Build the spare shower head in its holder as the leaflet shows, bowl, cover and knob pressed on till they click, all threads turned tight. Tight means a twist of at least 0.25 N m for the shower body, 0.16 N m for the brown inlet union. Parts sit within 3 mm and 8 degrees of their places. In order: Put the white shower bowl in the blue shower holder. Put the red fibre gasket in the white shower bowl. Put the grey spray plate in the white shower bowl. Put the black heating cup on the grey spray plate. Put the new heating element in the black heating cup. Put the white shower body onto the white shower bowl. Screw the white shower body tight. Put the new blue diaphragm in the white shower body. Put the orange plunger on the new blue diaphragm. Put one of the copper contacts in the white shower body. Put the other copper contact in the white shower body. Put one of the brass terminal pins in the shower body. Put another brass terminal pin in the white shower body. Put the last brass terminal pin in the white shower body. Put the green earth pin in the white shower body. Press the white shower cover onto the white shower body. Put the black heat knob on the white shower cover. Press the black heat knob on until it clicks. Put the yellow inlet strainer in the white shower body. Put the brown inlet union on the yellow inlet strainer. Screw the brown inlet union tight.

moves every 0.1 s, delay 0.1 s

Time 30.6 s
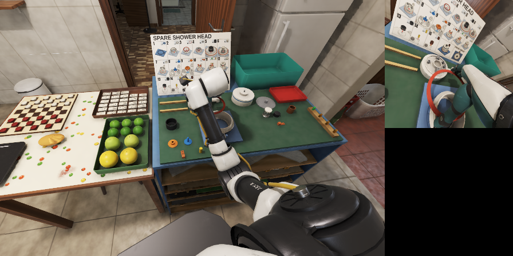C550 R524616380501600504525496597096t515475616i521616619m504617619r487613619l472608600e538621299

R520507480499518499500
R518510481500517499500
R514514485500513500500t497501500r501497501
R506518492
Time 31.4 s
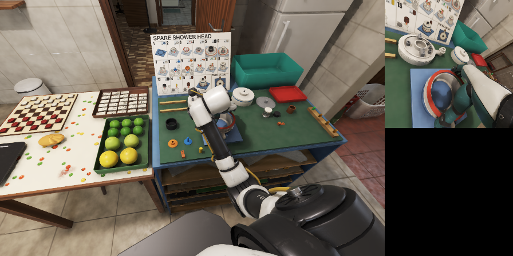C550 R534626371502600504551496586096t514475615i521616619m504617619r487613619l472608600e546626288

Rt500501500i499496501
R500499499501501501500
R499499499503501503500
R499500498504500503500
R499502498
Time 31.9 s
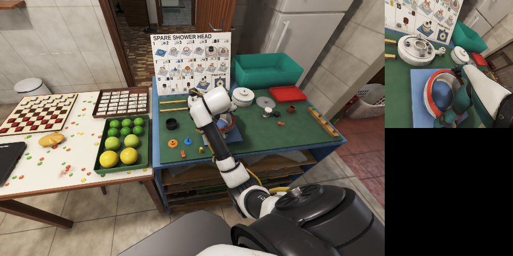C550 R534627371500600505552495586096t515475615i521616618m504617619r487613619l472608600e547626288

R499504499
R499504499
R500504499
R500504499t497501501i500496502
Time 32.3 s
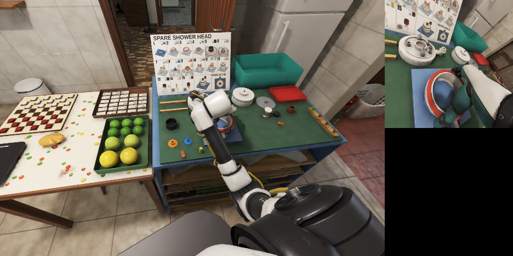C550 R534629371499600507551494586096t515475615i521616618m504617619r487613619l472608600e548627286

R499504499
R499503499
R499502499
hold
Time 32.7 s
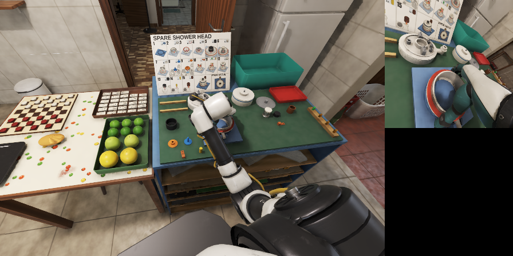C550 R534631371499600507551494586096t514474615i521616618m504617619r487613619l472608600e548628284

Rt500501500
R499498499
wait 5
Ri500498501m500498501r500499500
Rt500499500i500500501m500500501r500500501
Rt500497498i500502498m500502498r500502499l500502498
Rt500495497i500504497m500504497r500504497l500504497
Rt500493493i500509491m500508492r500512490l499512489
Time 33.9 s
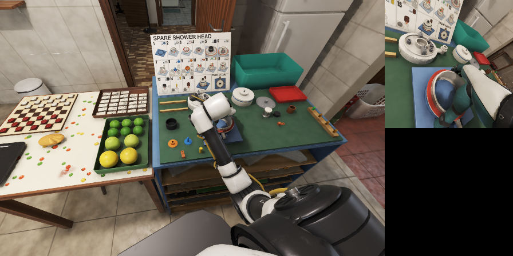C550 R534631371499600507551494586096t515473615i521618618m504618619r487615618l472608599e548628284

Rt500494494i500509492m500508493r501509492l499512490
Rt500498498i500505495m500505495r500509493l499510491
Ri500501499
R500496498
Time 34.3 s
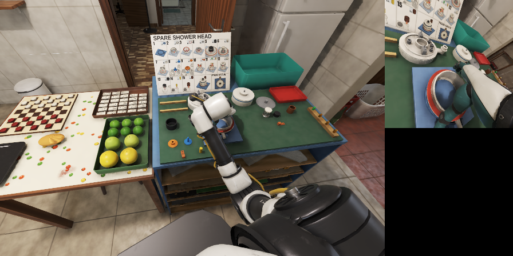C550 R533631371499600507551494586096t515466608i521626610m504626612r488625610l470621588e548628284

R500492498i500500501
R500487499
R499482499
R499484499
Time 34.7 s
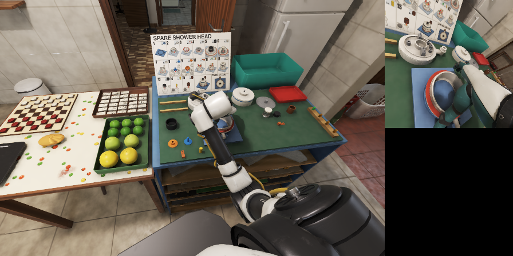C550 R534629371499600507551494586096t515467610i521626610m504626611r487627608l470622587e548627286

hold
hold
hold
Ri500499501m500499501
Rt500504504i498494505m499485505r500491504l500498502
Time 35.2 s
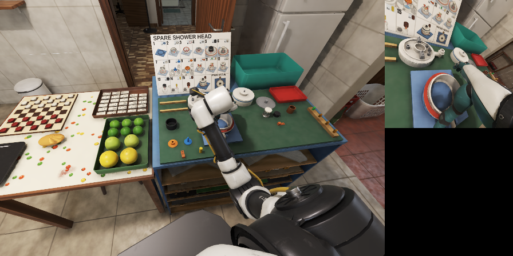C550 R534625371499600507551494586096t515467610i521626611m504626611r487627608l470622587e547626288

Rt503510508i496487509m500443498r500459508l501482513
Rt502516511i495483511m501427478r501421484l505441515
Rt501517510i496485509m503437459r502426460l508422488
Rt501512506r499455453l507438459
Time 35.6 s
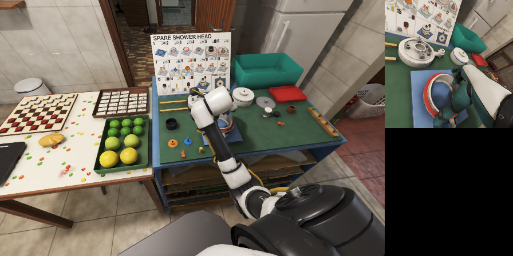C550 R534625371499600507551494586093t517479619i517613620m505562603r492566608l473584605e547626288

Rt499506502m501491481r500487470l504472459
Rl501495481
Rt498502501m500499498r501500496l501500495
R500492500i500488501l501500497
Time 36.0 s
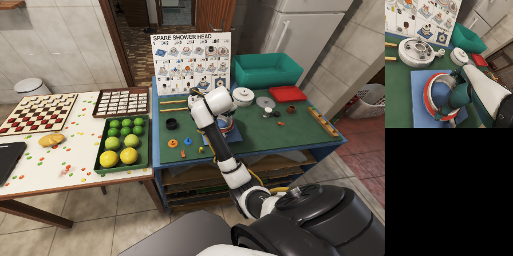C550 R534625371499600507551494586073t516486622i515604624m506544575r490540568l478538563e547626288

R501481500
R509475505i500487500
R523478514500499500500i499489500
R535483521499497500500i499487500
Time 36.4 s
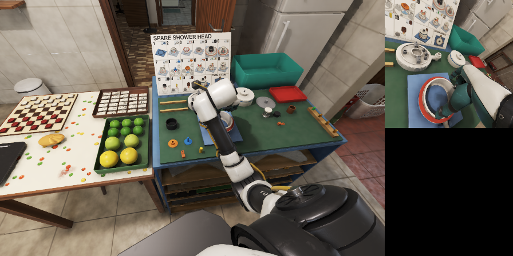C550 R537618373499600508551494586064t515488623i515591625m506543574r490541566l479539560e549624292

R541489524499496500500i500487500
R542493525499495500500i500488500
R542495526499494500500i500488500
R541496526499493500500t500507502i500497500
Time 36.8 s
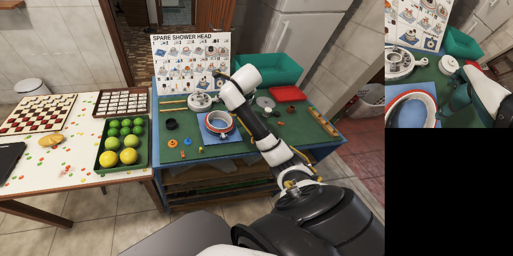C550 R554614384499600505546496589056t515488623i515575625m506543574r490541566l479539560e577609299

R542498527499492500500t501513502i501496499m500500499r500500499l500501499
R542500527499491500500t500509501i500495500m500501500r500499500l500501500
R542502527500491500500t500512500i500496500
R543503528500491499500t500510499m500500501
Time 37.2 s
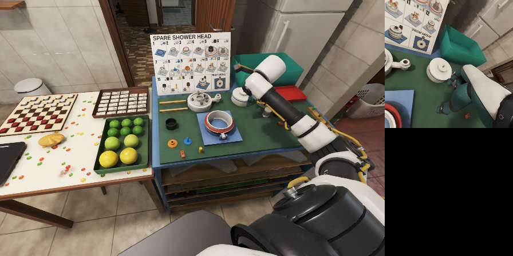C550 R570614394499600502536498593043t515498625i515570625m506543574r490540566l479539559e597589299

R542505528499492499500t500511500i500498500
R541509527500493499500t500511500r500501500
R541513527500494499500t500512500
R538517524500496499500t500512500
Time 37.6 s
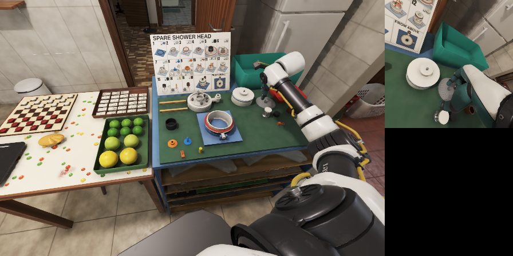C550 R592618408499600500524500597028t515512625i515567625m506543575r490540566l479540560e595586303

R531522520500497499500t500512500
R520524513501497499500t500501500i500498500
R508523505t501504499i501493499m500500498r500500498l500500499
R502517500t500501500i500499500m500500499r500500499l500499500
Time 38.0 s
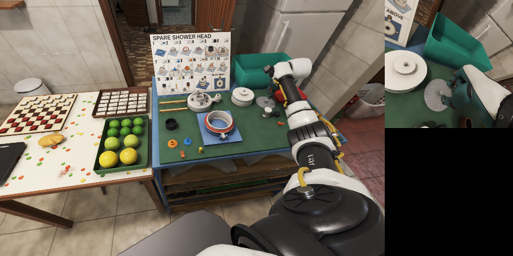C550 R604627415498600500519500598018t515522625i515566625m506543575r490540566l479540560e584587312

R499508498t500507499i500496499l500500499
R499500498500500499500t499503500i499504500m500500501r500500501l500499500
Rt500502500i500499500
Rt500501501i500504501
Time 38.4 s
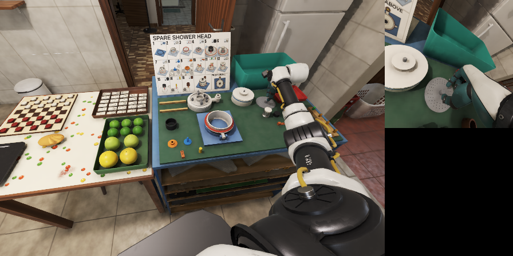C550 R604631416499600500519500598012t515527624i515564625m506543574r490540566l479539559e582588313

R498500498
R499504497t500501500
R499507497i499501500
R500509497500500499500
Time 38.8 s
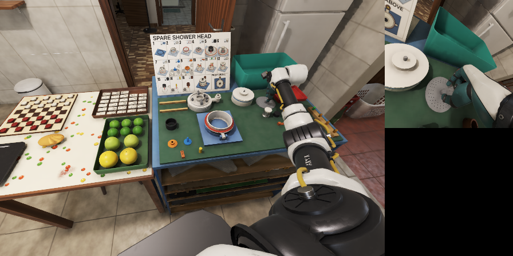C550 R604632415500600500519500598012t515527625i516566626m506543574r490540566l478539559e582589313

R500508497
R500506497
R500503498
R499500498
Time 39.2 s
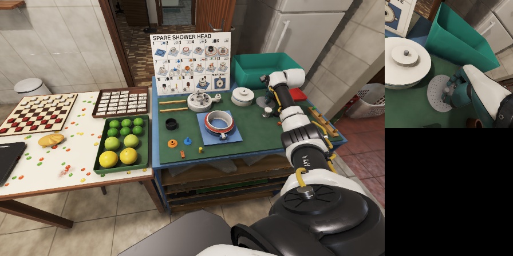C550 R604636415500600500519500598012t515527624i515566626m507543574r490540566l478539559e581590313

hold
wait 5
R499497497
hold
hold
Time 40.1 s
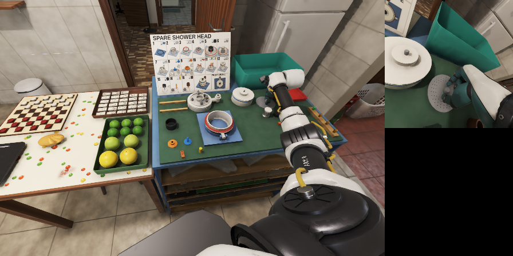C550 R604637415500600500519500598012t515527624i515566625m507543574r490540566l478539559e581591313

hold
Rt500505500i501495500
hold
Ri501494500
Rt500504500i500494500
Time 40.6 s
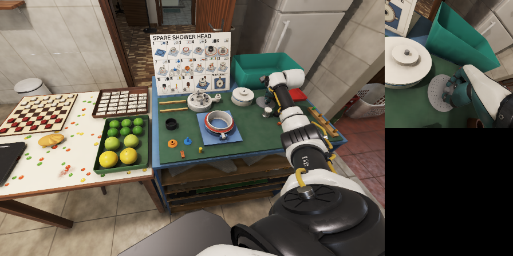C550 R604637415500600500519500598008t515531624i516563626m507543574r490540566l478539559e581591312

Rt500504500i500495500
Rt500501499i500498499
Rt500506498i501493497m500500499r500500499l501501499
Rt501511496i502488495m500500497r500500497l501501498
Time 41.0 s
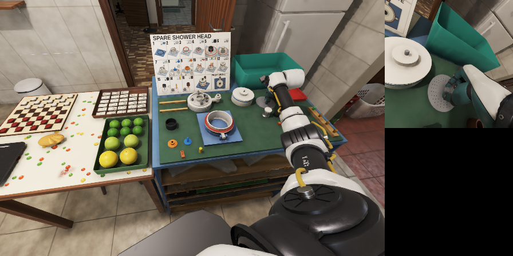C550 R604636415500600500519500598005t515532624i516560626m507543574r490540566l478539559e581591312

Rt501514495i502486495l501501497
Ri502487496m500500497r500500497
R500491498m500500497r500500497l500500498
R500480498t501513496m500500497r500500497l500500498
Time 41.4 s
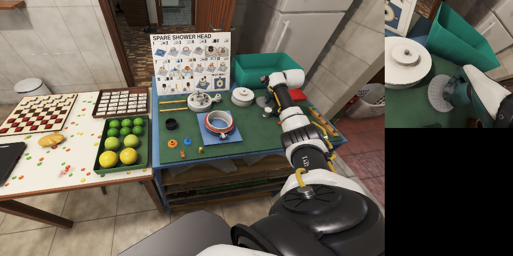C550 R604636415500600500519500598003t515533624i516559625m507544571r490540563l479540556e581591312

R495469495i502487495m500500497r500500497l500500498
R485464490500499500500
R474466485500498500500m500500497r500500497l500501498
R463473480500498500500
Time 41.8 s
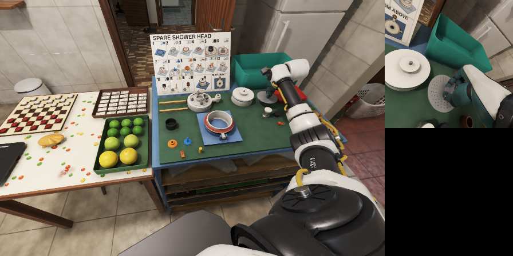C550 R600624413501600500518500598003t515533624i516558625m507544568r490540560l479540554e586588310

R456480476500498501500
R454485474500497501500m500500497r500501498l500501498
R454487473499495501500
R455488473499493501500
